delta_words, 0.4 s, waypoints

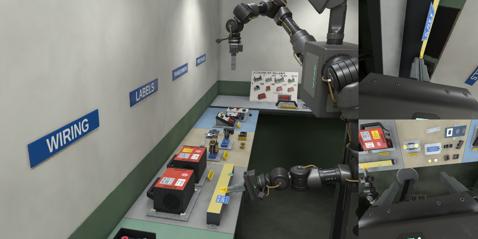R 287 253 1857, 0 100 0, 14 0 99, 110. L 212 702 1322, -91 35 24, -33 -94 9, 0. Base. Camera 1612, 0 28 96, 100 1 0

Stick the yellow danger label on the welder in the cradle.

L left 1 up 20 tipright 1 close 1 B500500500
